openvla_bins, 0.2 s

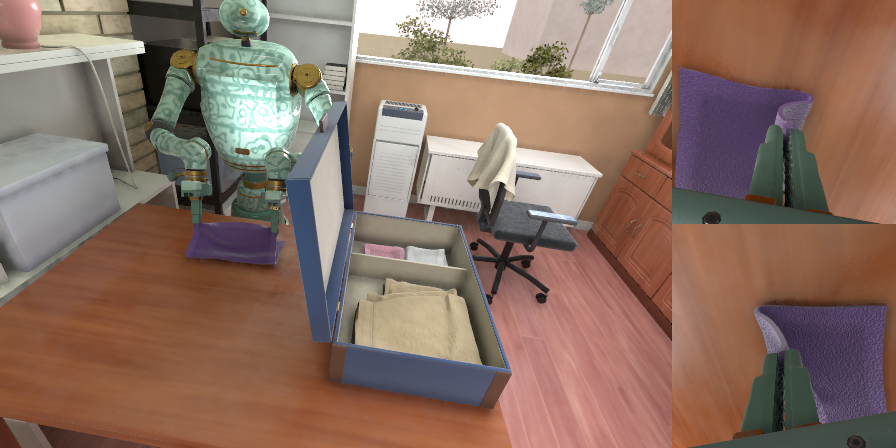R -441 -15 1116, -3 99 13, 1 -13 99, 4. L -195 15 1119, -7 99 12, -1 12 -99, 4. Base. Camera 709, 9 -85 -52

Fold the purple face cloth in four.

129 132 146 123 128 128 3 128 131 145 122 127 129 5 128 128 128
